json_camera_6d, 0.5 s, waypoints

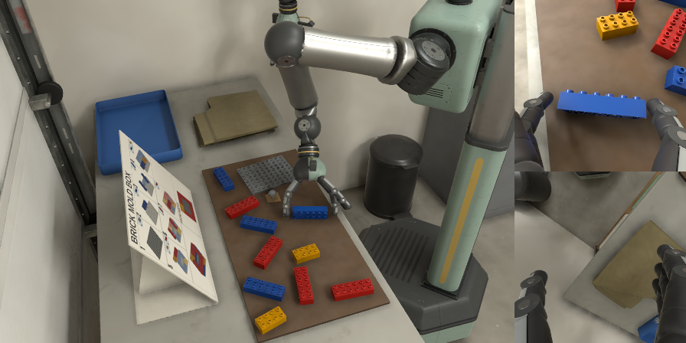R 108 -405 1592, 6 77 64, -52 57 -64, 126, tips 0 -75 145, 23 74 147, 0 74 147, -23 74 147. L 148 108 1282, 3 99 -10, -100 4 6, 114, tips 0 67 145, 23 -100 131, 0 -65 147, -23 -100 132. Base. Camera 938, -6 -77 -64
{"right": {"position": [0.108, -0.405, 1.592], "rotation": [0.850, 0.295, -0.436, -0.523, 0.566, -0.637], "gripper": 0.126, "thumb": [0.000, -0.075, 0.145], "index": [0.023, 0.074, 0.147], "middle": [0.000, 0.074, 0.147], "ring": [-0.023, 0.074, 0.147]}, "left": {"position": [0.148, 0.108, 1.282], "rotation": [-0.064, -0.097, -0.993, -0.997, 0.036, 0.061], "gripper": 0.114, "thumb": [0.000, 0.067, 0.145], "index": [0.023, -0.100, 0.131], "middle": [0.000, -0.065, 0.147], "ring": [-0.023, -0.100, 0.132]}, "base": [0.000, 0.000, 0.000]}

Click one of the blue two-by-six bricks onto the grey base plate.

{"right": {"position": [0.108, -0.405, 1.592], "rotation": [0.850, 0.296, -0.435, -0.523, 0.565, -0.638], "gripper": 0.126, "thumb": [0.000, -0.075, 0.145], "index": [0.023, 0.074, 0.147], "middle": [0.000, 0.074, 0.147], "ring": [-0.023, 0.074, 0.147]}, "left": {"position": [0.148, 0.109, 1.279], "rotation": [-0.053, 0.109, -0.993, -0.998, 0.035, 0.057], "gripper": 0.114, "thumb": [0.000, 0.067, 0.145], "index": [0.023, -0.103, 0.129], "middle": [0.000, -0.065, 0.147], "ring": [-0.023, -0.102, 0.129]}, "base": [0.000, 0.000, 0.000]}
